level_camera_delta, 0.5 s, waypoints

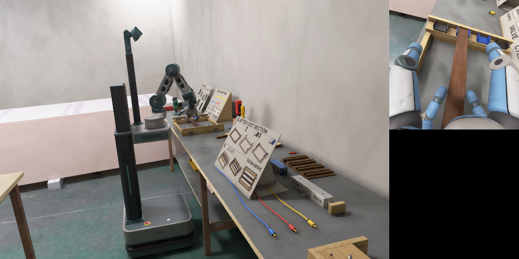R -76 506 2350, -13 70 70, 93 34 -17, 127, tips 0 -93 157, 93 0 158, 0 52 157, -35 0 158. Base. Camera 597, -2 25 97, 100 7 0

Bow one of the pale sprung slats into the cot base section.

R505473495501504500499t500500500i500500500m500500500r500500500 B500500500
